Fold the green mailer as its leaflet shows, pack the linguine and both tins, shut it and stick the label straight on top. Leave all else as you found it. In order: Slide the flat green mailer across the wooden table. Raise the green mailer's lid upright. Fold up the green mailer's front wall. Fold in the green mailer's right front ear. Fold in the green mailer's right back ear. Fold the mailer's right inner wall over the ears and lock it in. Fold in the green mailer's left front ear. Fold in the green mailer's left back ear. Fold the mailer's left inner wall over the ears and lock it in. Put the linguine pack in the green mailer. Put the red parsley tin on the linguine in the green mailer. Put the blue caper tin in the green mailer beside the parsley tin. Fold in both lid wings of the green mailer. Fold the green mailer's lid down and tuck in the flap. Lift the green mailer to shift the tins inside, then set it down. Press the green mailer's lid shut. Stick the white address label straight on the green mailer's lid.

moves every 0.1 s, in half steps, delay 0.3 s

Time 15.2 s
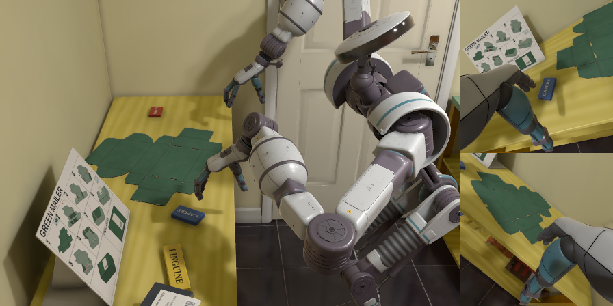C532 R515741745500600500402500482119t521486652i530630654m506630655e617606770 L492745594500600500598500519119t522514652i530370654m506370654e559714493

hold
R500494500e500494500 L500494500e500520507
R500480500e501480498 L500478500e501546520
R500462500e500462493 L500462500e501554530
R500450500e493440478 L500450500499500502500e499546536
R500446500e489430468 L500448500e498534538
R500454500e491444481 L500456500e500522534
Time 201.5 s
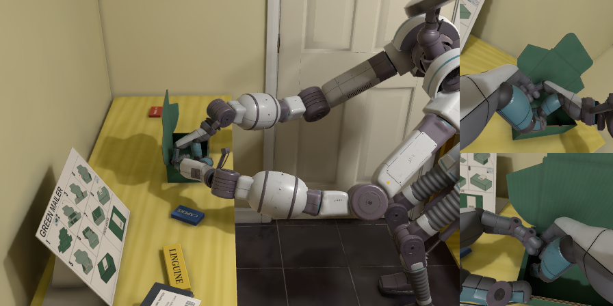C532 R458768653494590458401500513021t521538653i530578654m506579655e583741735 L469751648505531595600499496049t521477654i530407655m508408654e604751582

L468458438469504503500m500499500e463422462
L464470426463504503500m502501499e461416465
L463482425461504504500m503502500e465422477
L460486428459504506500
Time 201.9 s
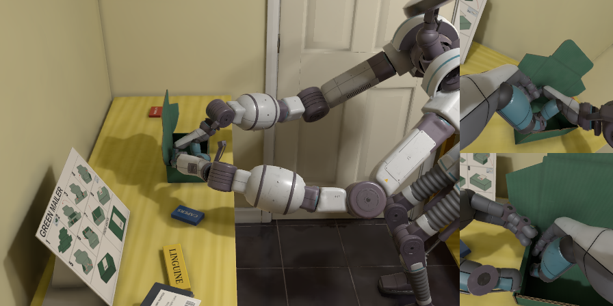C532 R458768653494590458401500513020t521538653i530578654m506578654e582741735 L465744641506542591600498494051t521477654i530407655m502404655e600742577

Ri500500501m500504502 L450484435462504505500m501501500
L429484465476502503500
L414482501487500501500
L436490538
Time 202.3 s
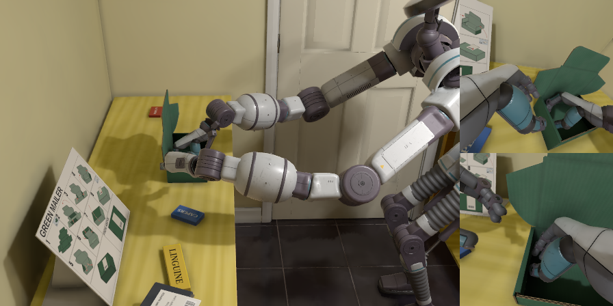C532 R458768653494591458401500513020t521538653i530578654m506578654e582741735 L457741625507565576600499492050t521477654i530407655m505406655e591725575

L471496558
L512506545499492502500
L539504520504484501500
Ri501500499 L557508506512476501500e576580417
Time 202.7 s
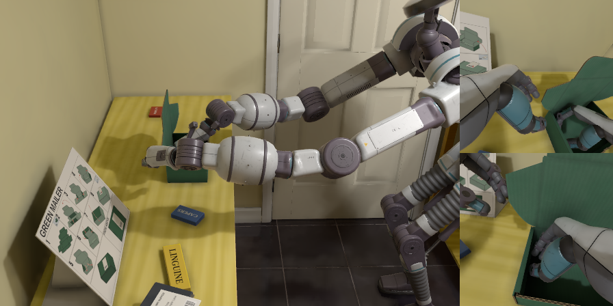C532 R457768653494590458401500513020t521538653i530578655m506578654e582741735 L445739630507569572600499491050t521477654i530407655m505406655e579714588

L558506511516470502500
L556510525516468502500
Rm499505503 L552510534516468502500i500503500
L548510543517468504500
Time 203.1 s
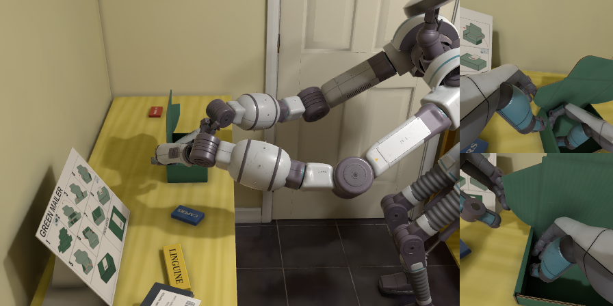C532 R458768653494591458401499513020t521538653i530578654m506578654e582741735 L454739633494565575600500508051t521477654i530405655m505406655e594728573

Rm499505503 L539508545515470503500
L513504519507490500500i500504499e517514493
L487500484498510499500i500505499e487476491
Ri499500500m499505502 L470496459494522498500
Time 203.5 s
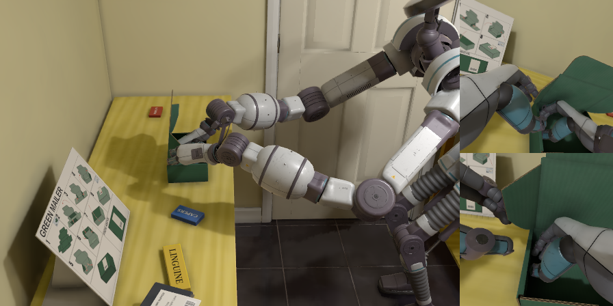C532 R458768653494591458401500513020t521538653i530578654m506578655e582741735 L464740642473556578595500533051t522477654i530404655m505406655e607740566

R499508502 L469496454492524497500
R507480525502500501500 L468496448490522498500
R518446552503500502500t502500500 L469498444490522498500i501501500
R520418568505500503500t501500500m500500499 L469496439491520499500i500498501
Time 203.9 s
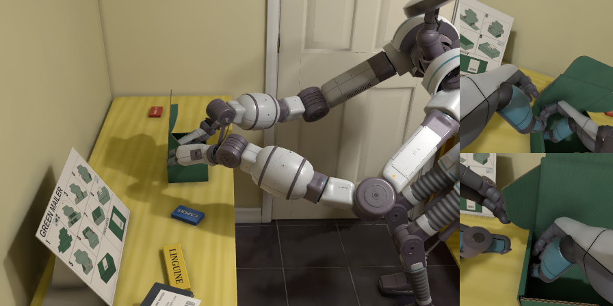C532 R458768653494591458401500513020t520538653i530578654m505578655e582741735 L460739635484560579598500521049t521477654i530408654m505406655e602734566

R519410570507498505500m501496498e497486564 L474494443490518500500
R517418573509496504500e496480565 L493496458483512500500i500498500
R520432580510496502500e499482568 L513498482477506498500
R523452592513496499500t499500500 L524498497474502499500
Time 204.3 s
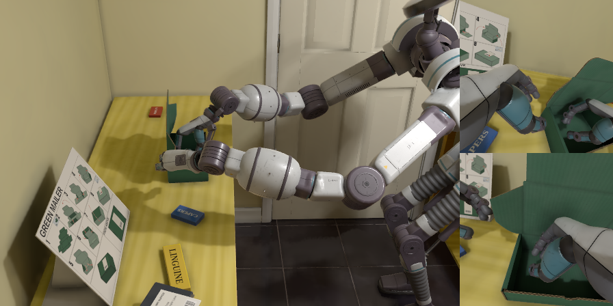C532 R461754665491592461401496513022t522538653i529578654m505581655e583741747 L454739623496565576600500506050t521477654i530407655m505406655e594726570

R528470603517494497500 L527496500471500499500
R528482606518492495500 L528496502471500499500
R528486606519492494500 L526498501471502499500
R528488606517492493500e513482575 L526500501474502499500
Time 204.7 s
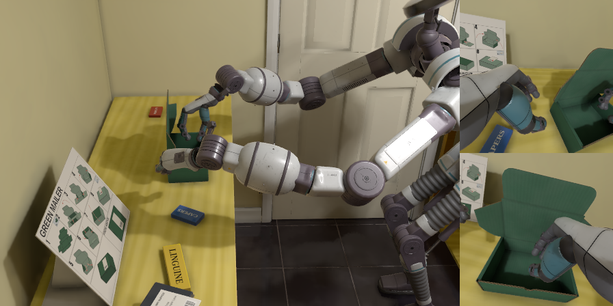C532 R466744684492595470401494509020t521538653i529578654m506579655e584739761 L458739620498578563600500503050t521477654i530407654m505406655e595721566

R528488606516492494500e516480575 L524498500474502499500
R527486604518494495500e518480571 L526498501471502499500
R527486597518494495500 L525498503471502499500
R523492582513494495500 L526500501472502498500
